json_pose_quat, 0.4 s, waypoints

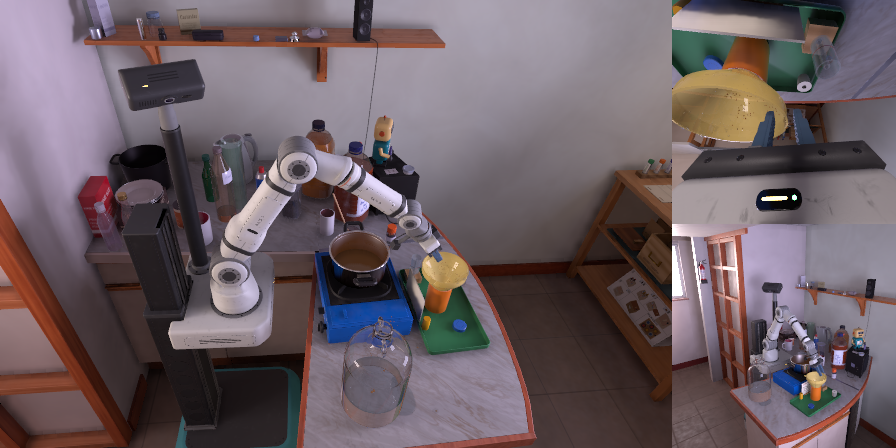R 703 49 1089, 54 11 -84, -27 96 -4, 26. Base. Camera 275 -935 2037, 8 77 -63, 100 -7 4
{"arm": {"position": [0.703, 0.049, 1.089], "rotation": [0.285, -0.135, 0.949, 0.019], "gripper": 0.026}, "base": [0.000, 0.000, 0.000]}

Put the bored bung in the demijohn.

{"arm": {"rotation": [0.285, -0.135, 0.949, 0.020], "gripper": 0.036}}
